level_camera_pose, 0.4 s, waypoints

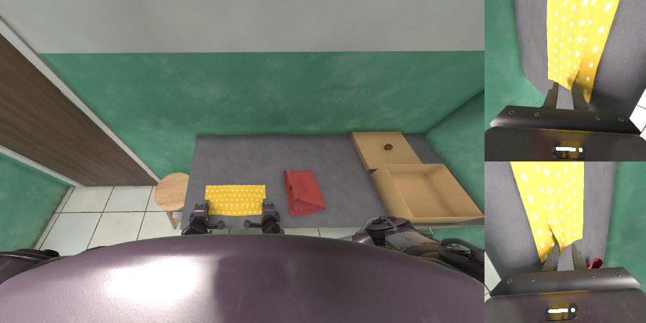R 105 740 226, 0 64 76, 0 -76 64, 25. L -164 739 222, 0 64 77, 1 77 -64, 26. Base. Head 0 58. Camera 772, 0 85 53, 100 0 0
R526685306500564576500424564025 L459685306500564577501577436026 B500500500 E500500

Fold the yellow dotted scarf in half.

R526682303500574567500433574026 L459682302500574567501567426026
